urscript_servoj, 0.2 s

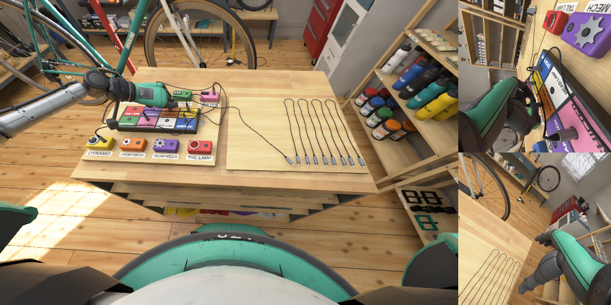R joints 119 52 -76 80 -99 91 -154, 572 -302 430, 0 0 -100, 100 0 0, 96, tips 15 -12 123, 21 106 124, 4 106 125, -13 107 122, -28 104 102. L joints 54 67 -59 94 113 -41 -98, 561 258 62, 57 -7 -82, 1 100 -8, 0, tips 17 -36 107, 18 -58 109, 6 -45 62, -10 -43 56, -22 -42 51. Torso joints 256. Base. Head 3 53. Camera 120 3 474, 51 3 -86, 5 -100 -1
servoj([2.0751, 0.9137, -1.3184, 1.3950, -1.7295, 1.5961, -2.6836]) # right
rq_move(0) # right
set_thumb([0.015, -0.012, 0.123]) # right
set_index([0.021, 0.106, 0.124]) # right
set_middle([0.004, 0.106, 0.125]) # right
set_ring([-0.013, 0.107, 0.122]) # right
set_little([-0.028, 0.104, 0.102]) # right
servoj([0.9394, 1.1640, -1.0255, 1.6328, 1.9770, -0.7222, -1.7142]) # left
rq_move(255) # left
set_thumb([0.017, -0.036, 0.107]) # left
set_index([0.018, -0.058, 0.109]) # left
set_middle([0.006, -0.045, 0.062]) # left
set_ring([-0.010, -0.043, 0.056]) # left
set_little([-0.022, -0.042, 0.051]) # left
set_torso([0.256])
set_base([0.000, 0.000, 0.0000])
set_head([0.0507, 0.9198])

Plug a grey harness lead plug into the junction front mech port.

servoj([2.0764, 0.9089, -1.3190, 1.3923, -1.7308, 1.5974, -2.6823]) # right
servoj([0.9290, 1.1640, -1.0259, 1.6219, 1.9822, -0.7222, -1.7303]) # left
set_thumb([0.021, -0.061, 0.088]) # left
set_index([0.024, -0.032, 0.089]) # left
set_ring([-0.010, -0.044, 0.055]) # left
set_little([-0.021, -0.041, 0.051]) # left
set_base([0.000, 0.000, 0.0004])
